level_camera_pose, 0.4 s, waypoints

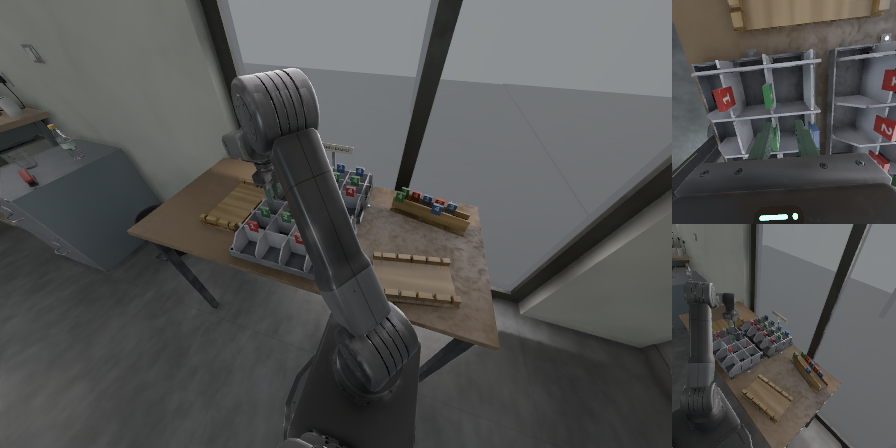R -229 524 647, 0 100 1, 33 0 94, 31. Base. Head 19 46. Camera 690, 0 72 69, 100 0 0
R443631412500600501533500594031 B500500500 E500500

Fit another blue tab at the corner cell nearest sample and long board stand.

R479633419500600501537499593031
